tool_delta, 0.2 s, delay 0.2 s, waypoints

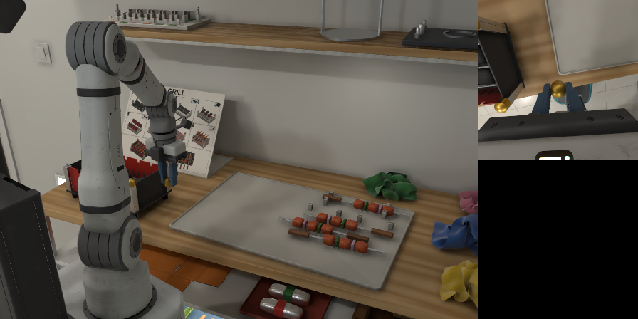R -218 629 1245, 1 100 0, 83 -1 -56, 25. Base. Camera 1638, -1 42 91, 100 3 0

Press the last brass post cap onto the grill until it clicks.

R491391482501500504488 B499500500
